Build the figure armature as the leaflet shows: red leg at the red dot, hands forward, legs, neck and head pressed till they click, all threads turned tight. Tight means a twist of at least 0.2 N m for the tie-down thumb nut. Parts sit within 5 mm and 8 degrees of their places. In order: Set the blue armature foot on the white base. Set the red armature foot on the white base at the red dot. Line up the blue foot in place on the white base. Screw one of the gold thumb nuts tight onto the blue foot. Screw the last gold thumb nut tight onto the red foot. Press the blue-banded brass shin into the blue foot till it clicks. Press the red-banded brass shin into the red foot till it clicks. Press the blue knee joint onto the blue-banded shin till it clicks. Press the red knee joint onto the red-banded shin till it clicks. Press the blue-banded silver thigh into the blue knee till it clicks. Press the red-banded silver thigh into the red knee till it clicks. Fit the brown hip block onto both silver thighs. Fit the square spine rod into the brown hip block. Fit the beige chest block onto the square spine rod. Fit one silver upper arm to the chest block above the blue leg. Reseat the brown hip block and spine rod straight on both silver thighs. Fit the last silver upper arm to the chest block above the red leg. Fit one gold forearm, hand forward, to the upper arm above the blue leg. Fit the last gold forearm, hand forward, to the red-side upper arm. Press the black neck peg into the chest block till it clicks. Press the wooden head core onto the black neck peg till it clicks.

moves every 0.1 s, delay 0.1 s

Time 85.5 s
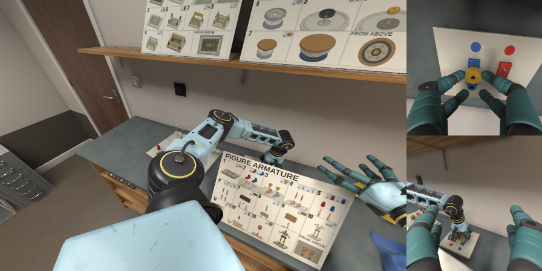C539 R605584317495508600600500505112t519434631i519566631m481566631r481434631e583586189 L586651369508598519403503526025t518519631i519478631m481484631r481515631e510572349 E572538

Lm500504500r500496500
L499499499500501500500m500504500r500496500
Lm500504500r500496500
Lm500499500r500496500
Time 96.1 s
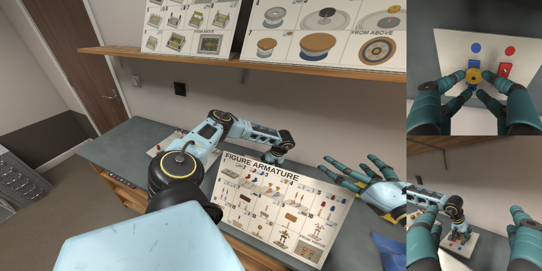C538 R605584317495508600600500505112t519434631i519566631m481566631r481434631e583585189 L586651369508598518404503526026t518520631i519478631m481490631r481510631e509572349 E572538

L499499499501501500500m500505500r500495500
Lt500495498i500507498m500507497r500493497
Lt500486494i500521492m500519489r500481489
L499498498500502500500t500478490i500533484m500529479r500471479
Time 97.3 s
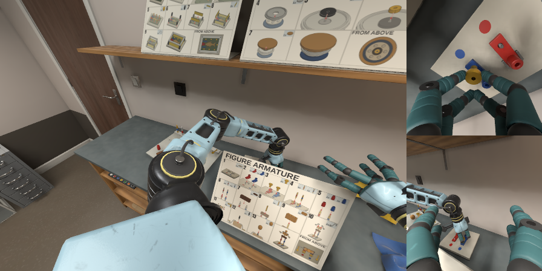C539 R605584316495508600600500505112t519434631i519566631m481566631r481434631e583585189 L589651366520598504469503595019t519517630i519481630m481495630r481505630e507572350 E572538

L500498489500574500500
L498498489500574500500
L496498489500574499500
L495498490500574499500
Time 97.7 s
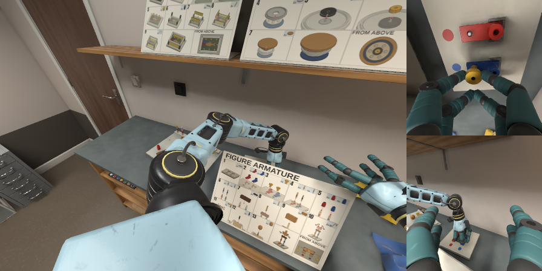C539 R605584316495508600600500505112t519434631i519566631m481566631r481434631e583585188 L589651363516598487553503585019t519517630i519481630m481495630r481505630e510574348 E572538

L493498491500575499500
L492498492500573500500
L492498494500566500500
L493498495500555500500
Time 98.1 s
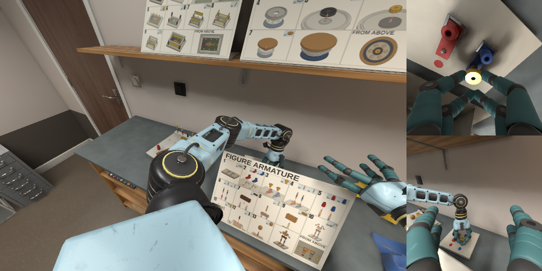C539 R605584316495508600600500505112t519434631i519566631m481566631r481434631e583585188 L587651361501598479599502514019t519516630i519481630m481495630r481505630e516576344 E572538

L495498496500536500500
hold
hold
L499498497501502500500t499480491i501534481
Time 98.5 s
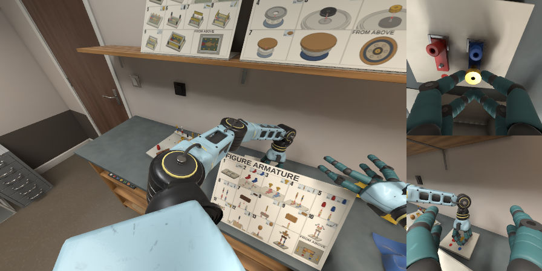C539 R605584316495508600600500505112t519434631i519566631m481566631r481434631e583585188 L585651361493598480597502474019t519516629i519480630m481495630r481505630e520576342 E572538

hold
L499498496
hold
hold
hold
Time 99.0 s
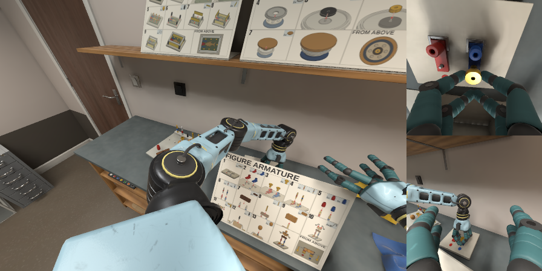C539 R605584316495508600600500505112t519434631i519566631m481566631r481434631e583585188 L585651361493598481596502473020t518516630i519480630m481495630r481505630e521576342 E572538

L498498496500508500500
L497498497500515500500
L496498497500521500500
L496498497500523500500
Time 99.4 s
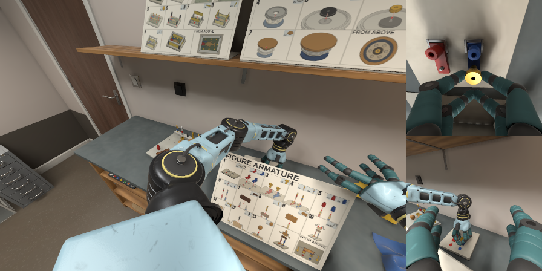C539 R605584316495508600600500505112t519434631i519566631m481566631r481434631e583585188 L585651361491598481593502463019t518516630i519481630m481495630r481505630e521576341 E572538

L496498497500524500500
L496498498501524500500
L496498498501524500500
L496498498501524500500
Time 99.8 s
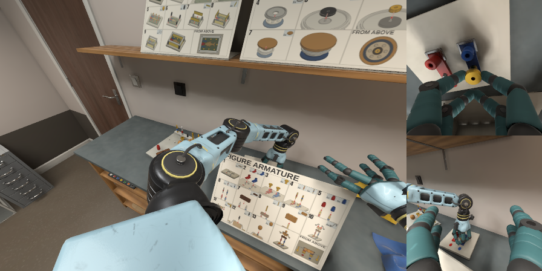C539 R605584316495508600600500505112t519434631i519566631m481566631r481434631e583585188 L584651361486598485579502439019t518516630i519481630m481495630r481505630e522576340 E572538

L496498498500524500500
L496498499500524500500
L496498499500523500500
L496498499500523500500
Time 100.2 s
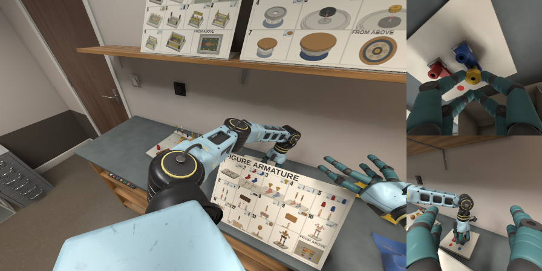C539 R605584316495508600600500505112t519434631i519566631m481566631r481434631e583585188 L583651362483598489559501420019t518516630i519481630m481495630r481505630e523576340 E572538

L496498499501524500500
L497498500501524500500
L497498500500524500500
L497498500500524500500i501535480
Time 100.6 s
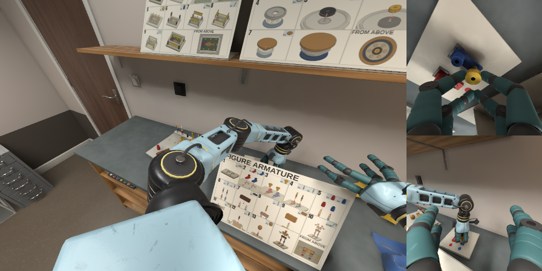C539 R605584316495508600600500505112t519434631i519566631m481566631r481434631e583585188 L582651363481598495535502406019t518516630i519481630m481495630r481505630e523575340 E572538

L497498500500524500500
L497498501501523500500
L497498501501523500500
L497498501500524500500e501496500
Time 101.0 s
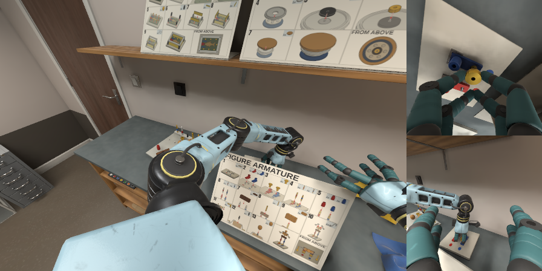C539 R605584316495508600600500505112t519434631i519566631m481566631r481434631e583585188 L582651364480598500508502400019t518516630i519481630m481495630r481505630e522575341 E572538

L498498501500524500500
L498498501500524500500
L498498501501523500500
L498498501500523500500t500485495i501528487m500523485r500477485
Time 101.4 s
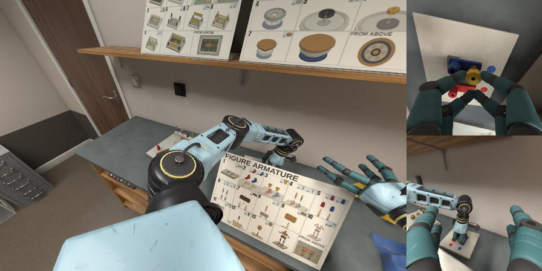C539 R605584316495508600600500505112t519434631i519566631m481566631r481434631e582586189 L582652365481598506480502402019t518516630i519481630m481495630r481505630e521574342 E572538

L499498501500523500500t500485494i501529485m500524484r500476484
L499498502500524500500t500482493i501532483m500527481r500473481
L499498501500524500500t500479491i501535480m500530478r500470478
L499498502500524500500
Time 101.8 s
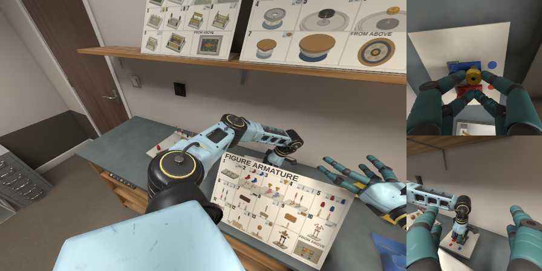C539 R605584316495508600600500505112t519434631i519566631m481566631r481434631e582586189 L582652366483598511454502411020t519517630i519481630m481495630r481505630e520573343 E572538

L499498502500523500500i501535480
L500498502500523500500i501535480
L500499502501524500500
L500499502501524500500
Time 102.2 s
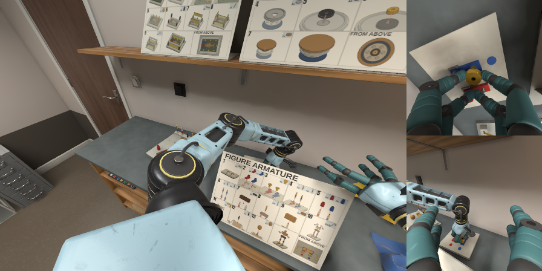C538 R605584317495508600600500505112t519434631i519566631m481566631r481434631e582586189 L582652367487598515431502428019t519516630i519481630m481495630r481505630e518573344 E572538

L500499502500524500500
L500499502500523500500
L501499501500524499500
L501499500500522499500
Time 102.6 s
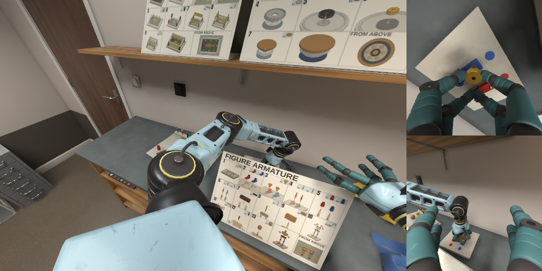C538 R605584317495508600600500505112t519434631i519566631m481566631r481434631e583586189 L583652368492598518414502449019t519517630i519481630m481495630r481505630e516572346 E572538

L501499500500516500500
hold
Li501534480
Li501534480
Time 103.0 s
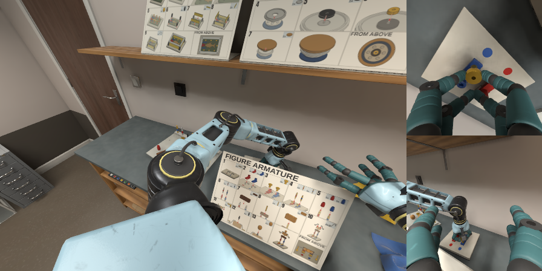C538 R605584317495508600600500505112t519434631i519566631m481566631r481434631e583586189 L584652369495598519406502465019t519517630i519481630m481495630r481505630e515572346 E572538

Li501534480
Li502534480
Li502534480
Li502534480
L500499499i502534480
Li502534480
Li502534480
Li502534480
Li502534480
Li502534480
Li502534480
L500500499500505499500i502534480
L501500499500512499500i502534480
L501499499500514500500i502534480
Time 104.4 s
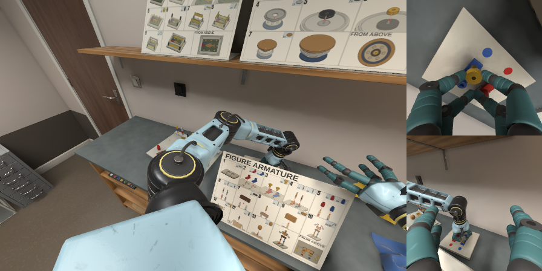C538 R605584317495508600600500505112t519434631i519566631m481566631r481434631e583586189 L584652369496598519406502467019t519517630i519481630m481495630r481505630e515572346 E572538

L501499499501510500500i503534480
Li503534480
Li503534480
L499499500500501500500i503534480
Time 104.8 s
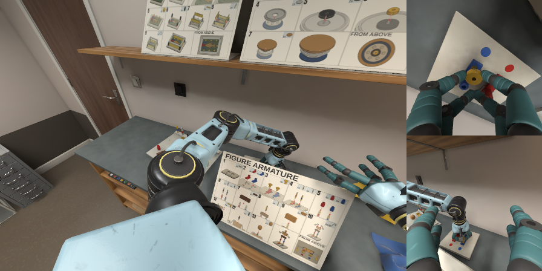C538 R605584317495508600600500505112t519434631i519566631m481566631r481434631e583586189 L585652369498598520403502477019t519517630i519482630m481495630r481505630e514572347 E572538

Li503533481
Li503533481
L499499499i503533481
Li503533481
Li503533481
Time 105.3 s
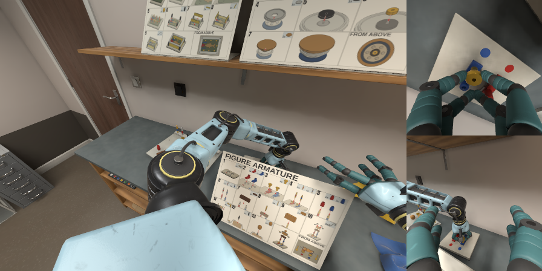C538 R605584317495508600600500505112t519434631i519566631m481566631r481434631e583586189 L585652368498598520402502478018t519517630i519482630m481495630r481505630e514572347 E572538

L499499500i503533481
L499499499500500500500i503533481
Li503533481
Lm500529478r500471478
L499499499m500528478r500472478
Lt499480492i500531483m500526480r500474480
L499499500t500490497i500516494m500512492r500488492
L499499502t500501500i500499500m500496501r500504501
L498499503t500502500i500498500m500494501r500506501
Lt500504500i500496500m500492501r500508501
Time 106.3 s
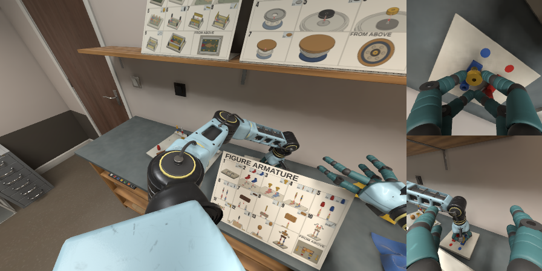C538 R605584317495508600600500505112t519434631i519566631m481566631r481434631e583586189 L585652368498598519402502478021t519518631i519481630m481493629r481507629e514572347 E572538

Lt500511500i500488500m500479501r500521501
Lt500514500i500486500m500480501r500520501
Lt500509501i500489501
Lt500501500i500498501
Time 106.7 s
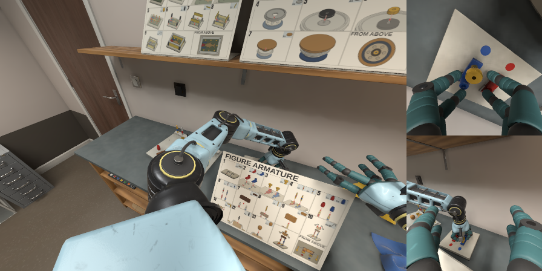C539 R605584317495508600600500505112t519434631i519566631m481566631r481434631e583586189 L584652369498598519402502478043t519530631i519470630m481475631r481525631e514572347 E572538

L500498498t500497500i500504501m500497500r500503500
L500498498
L500497498t500498500i500503500m500501500r500499500
L500495497
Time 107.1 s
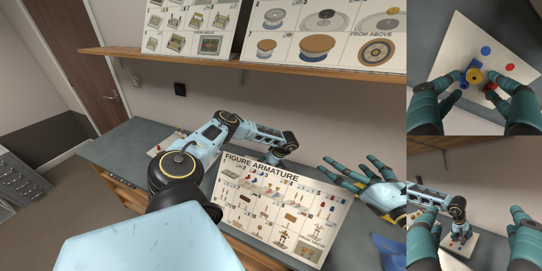C538 R605584317495508600600500505112t519434631i519566631m481566631r481434631e583586189 L585652369498598520402502478041t519529631i519472631m481471631r481529631e514572347 E572538

L500493497
L500492496
L500493497
hold
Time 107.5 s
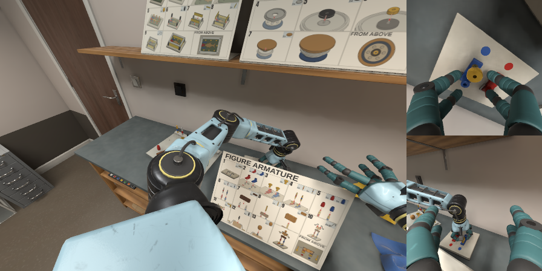C538 R605584317495508600600500505112t519434631i519566631m481566631r481434631e583586189 L585650368498598520402502478039t519528631i519472631m481472631r481528631e514571347 E572538

hold
hold
L496492500501496499500t500508500i500493500m500493500r500507500
L493486501501490498500t500510500i500490500m500491500r500509500
L485481506501478495500m500491500r500509500
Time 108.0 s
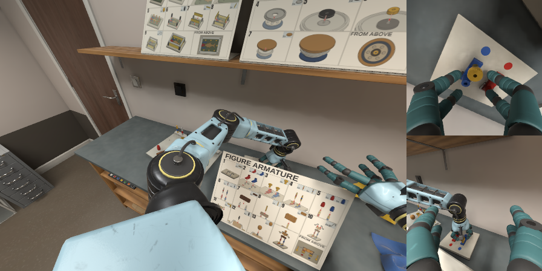C539 R605584317495508600600500505112t519434631i519566631m481566631r481434631e583586189 L585649368498598520403502477041t519529631i519471631m481471631r481529631e513571347 E572538

L478481510500466493500
L473484513501457492500
L471487514501453491500
L470490515501452491500
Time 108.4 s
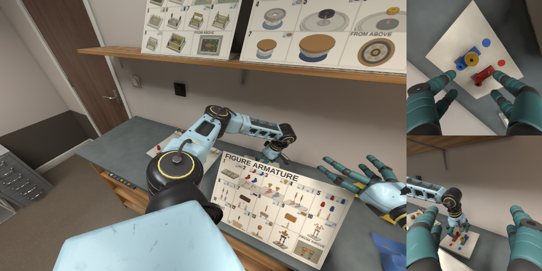C538 R605584317495508600600500505112t519434631i519566631m481566631r481434631e583586189 L579643371498598520416509446058t519537631i519463631m481463631r481537631e506568351 E572538

L469493515501451491500
L469494515501451491500
L469495515501451491500
L469496515501451491500
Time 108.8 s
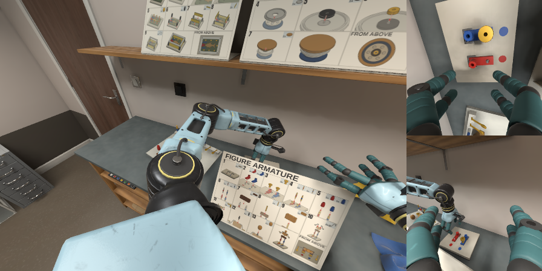C539 R605584316495508600600500505112t519434631i519566631m481566631r481434631e583586189 L569640377498598520461517409059t519537631i519462631m481462631r481538631e496567353 E572538

L469496515501451491500
L470496515502451491500
L470496515502450491500
L470496515502450491500
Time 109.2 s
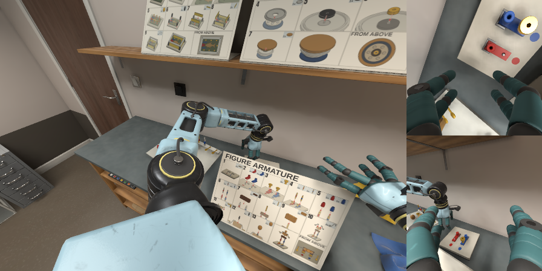C539 R605584316495508600600500505112t519434631i519566631m481566631r481434631e583586189 L559639382497598519520519404059t519537631i519462631m481462631r481538631e487566354 E572538

L469496515502451491500
L469496515502451491500
L469496515502451491500
L470496515502451491500
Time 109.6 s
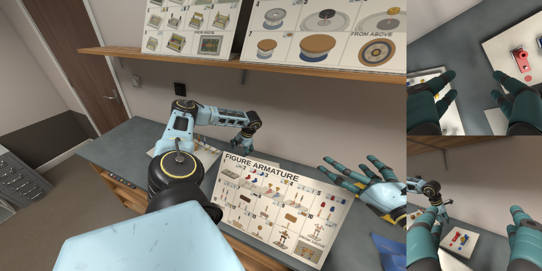C539 R605584316495508600600500505112t519434631i519566631m481566631r481434631e583586189 L548638388497598519572516432059t519537631i519462631m481462631r481538631e479565354 E572538

L470496515502451491500
L470496515501451491500
L469496515502451491500
L469496515502451492500
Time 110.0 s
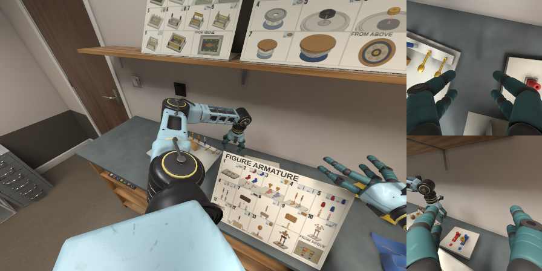C539 R605584316495508600600500505112t519434631i519566631m481566631r481434631e583586189 L538637394497598519598507484059t519537631i519462631m481462631r481538631e472563353 E572538

L469496515502451492500
L470496515502451492500
L470496515502451491500
Re499501502 L470496515502451491500e487499496
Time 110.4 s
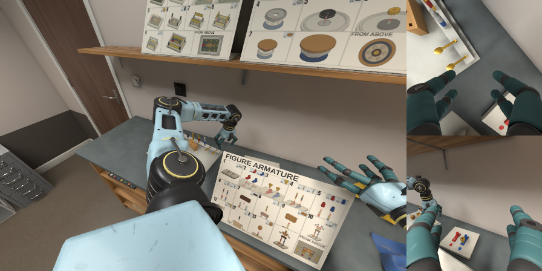C539 R605584316495508600600500505112t519434631i519566631m481566631r481434631e583586189 L528636399496598518591496541059t519537631i519462631m481462631r481538631e466561352 E572538

L469496515502451492500e487500496
L470496515503451492500e488500497
L469496515503451492500e490499496
L470496515503450492500e489498496
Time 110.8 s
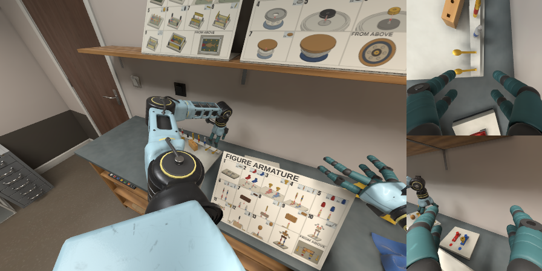C539 R605584316495508600600500505112t519434631i519566631m481566631r481434631e583586189 L518635405495598518552487584059t519537631i519462631m481462631r481538631e461560350 E572538

L470496515503451491500e491499497
L470496515503451491500e492499497
L469496515503451492500e493500497
L469496515502451492500
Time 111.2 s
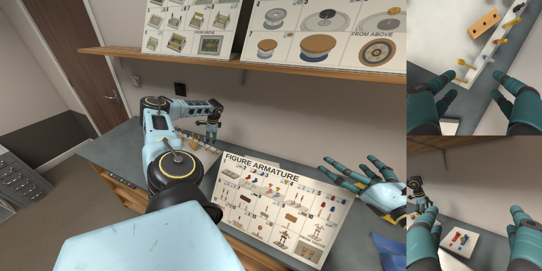C539 R605584316495508600600500505112t519434631i519566631m481566631r481434631e583586189 L507634411495598518495482598059t519537631i519462631m481462631r481538631e457560348 E572538

L470496515502451492500
L470496515503451492500
L470496515503451492500
L469496515504451492500
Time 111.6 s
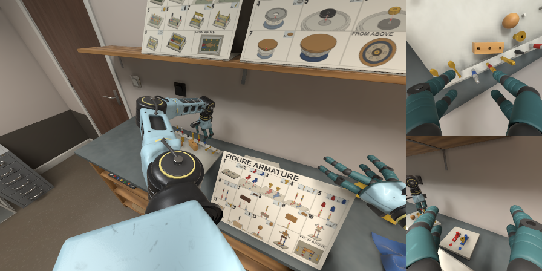C539 R605584316495508600600500505112t519434631i519566631m481566631r481434631e583586189 L497633416494598517440483578059t519537631i519462631m481462631r481538631e455559347 E572538

L470495515504451492500
L470496515504451492500
L470496515503451492500e501503501
L470497514503452492500e502505502
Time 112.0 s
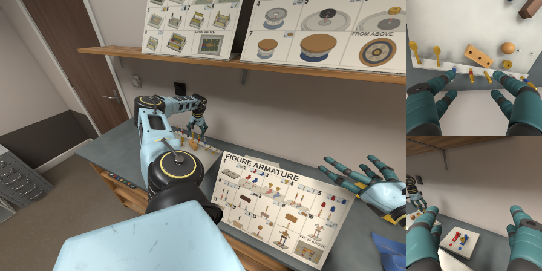C539 R605584316495508600600500505112t519434631i519566631m481566631r481434631e583586189 L487632422494598517405489530059t519537631i519462631m481462631r481538631e454559347 E572538

L471498514503454492500
L476500511503462494500
L483501508503472496500
L490501503502484498500
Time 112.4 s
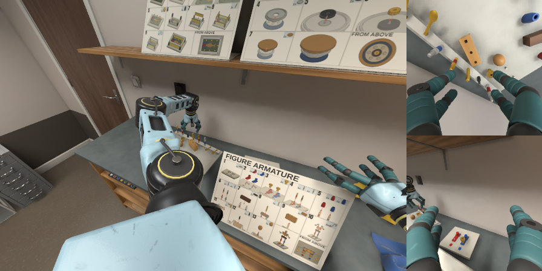C539 R606584316495508600600500505112t519434631i519566631m481566631r481434631e583586189 L477632427494598517403498476059t519537631i519462631m481462631r481538631e455560347 E572538

hold
hold
L499499499
L499499499500500500500
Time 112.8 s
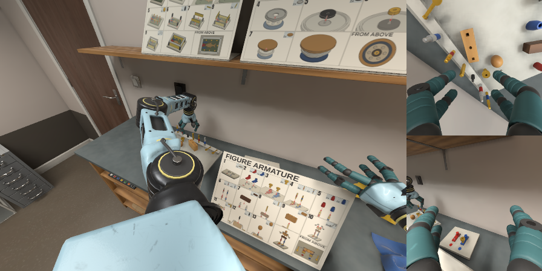C539 R606584316495508600600500505112t519434631i519566631m481566631r481434631e583586189 L475633428493598517407500463059t519537631i519462631m481462631r481538631e455560348 E572538

hold
hold
hold
R500499498 B499501500
R502499497 B497503499
